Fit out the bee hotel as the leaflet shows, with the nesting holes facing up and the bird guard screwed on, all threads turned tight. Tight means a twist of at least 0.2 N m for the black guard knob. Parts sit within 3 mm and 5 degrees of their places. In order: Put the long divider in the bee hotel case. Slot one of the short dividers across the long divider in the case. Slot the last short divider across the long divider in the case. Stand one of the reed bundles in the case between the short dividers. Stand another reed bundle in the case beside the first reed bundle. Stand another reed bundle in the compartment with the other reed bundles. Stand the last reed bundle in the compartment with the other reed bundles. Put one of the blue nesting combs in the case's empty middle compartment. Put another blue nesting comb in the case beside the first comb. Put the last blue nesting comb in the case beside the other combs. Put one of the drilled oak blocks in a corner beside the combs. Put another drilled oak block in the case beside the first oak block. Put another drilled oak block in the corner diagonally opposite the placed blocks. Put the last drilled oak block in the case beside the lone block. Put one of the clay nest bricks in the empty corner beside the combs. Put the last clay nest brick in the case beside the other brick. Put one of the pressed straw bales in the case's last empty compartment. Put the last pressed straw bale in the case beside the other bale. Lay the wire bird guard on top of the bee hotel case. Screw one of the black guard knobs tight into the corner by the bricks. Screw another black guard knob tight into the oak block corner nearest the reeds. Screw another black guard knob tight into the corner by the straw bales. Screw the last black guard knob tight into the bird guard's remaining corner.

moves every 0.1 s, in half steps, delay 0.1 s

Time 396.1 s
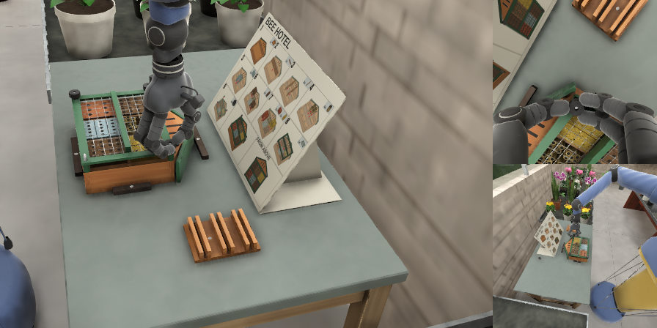C537 R470666486502600500430501429012t500481658i515516659m485515659e427528399

R496494501502594500500i500489495
R496496499502594500500t500513493i500490495m500490495
R496496499500594500500e497508497
R494496499500596500500t500512494i500491496m500491496
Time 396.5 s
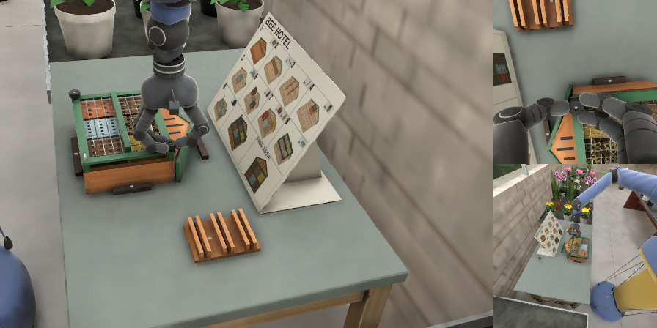C537 R470666485501600500400501492012t500481658i515516659m485515659e426530398

R494496501502594500500e498506498
R494496501502594500500t500511494
R494494501500594500500i500492496
R494496501500594500500e497506497
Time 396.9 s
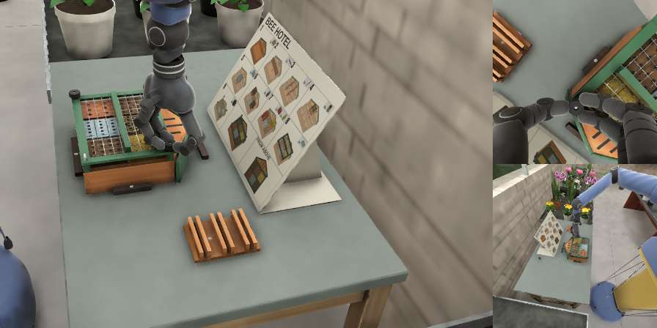C537 R470666485501600500419501559012t500481658i515516659m485515660e425531397

R494496501502588500500
R494494501502576500500
R494496501500570500500
R494496501500566500500e500502500
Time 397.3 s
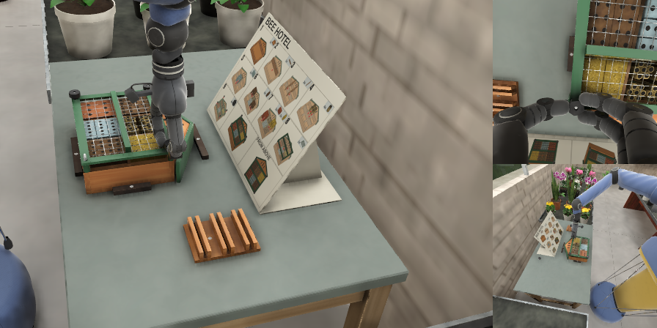C537 R470666485501600501472500596012t500481658i515516659m485515660e424532396

R495494503500566500500m500492495
R495496503500566500500
R495496503500566500500
R495494503502566500500
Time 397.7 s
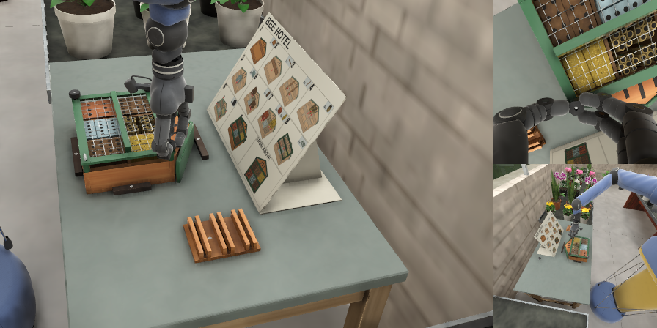C537 R469666485501600500521500598013t500481658i515516659m485516660e424533396

R495494503502568498500e498504498
R497494503500568500500
R497494503500566500500m500490495
R497496503500566500500
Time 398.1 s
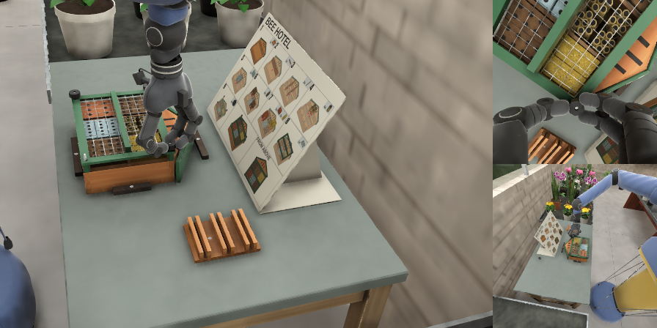C537 R469666485501600500566499575013t500481658i515516659m485517660e424534396

R497494503500556500500
R498494502500540500500e500498498
R498496502500528498500m500488495
R498496500500524498500m500488494
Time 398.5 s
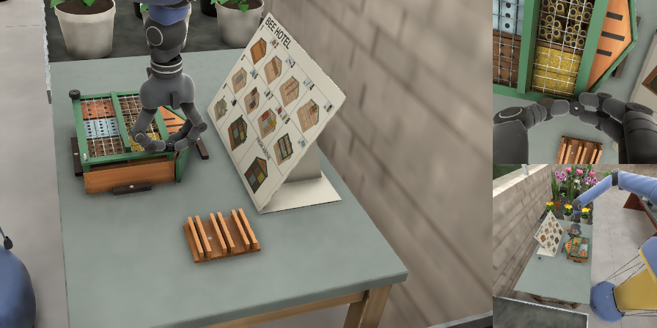C537 R469666485501600500590499544013t500481658i515515659m485517660e424535396

R498494498500524500500
R498494498500522500500i500494497
R498496498502522500500
R498496498502524500500
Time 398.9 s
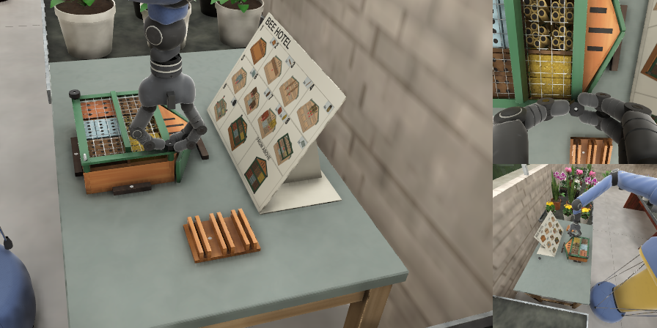C537 R469666486502600500596498528012t500481658i515514659m485517660e424535396

R498494498500524500500
R500494498500522500500
R500496498500524500500t500510495i500496498
R496496501500494500500
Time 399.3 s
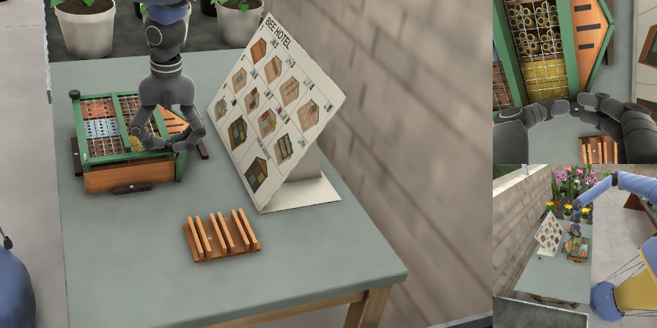C537 R469666486502600500599498512011t500481658i515513659m485517660e424536396

hold
Rt500509495
R498496500
hold
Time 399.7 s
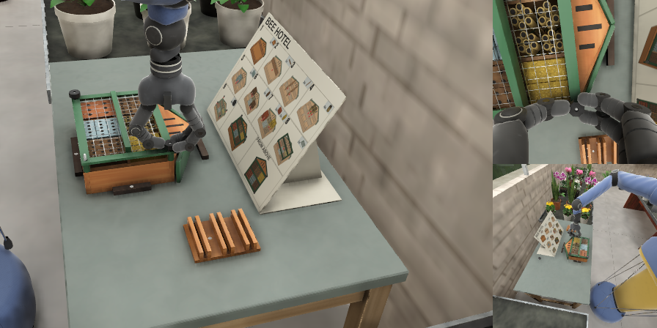C537 R469666486502600500599498515011t500482658i515513659m485517660e424536396

Rt500506497i500497499m500492497
Rt500502499i500499499m500498499
Rt500499500i500501500m500501500
Rt500498500i500503500m500502500
Rt500497500i500504500m500503500
Rt500495500i500507500m500505500
Rt500489500i500515500m500512499
Rt500492500i500512500m500508499
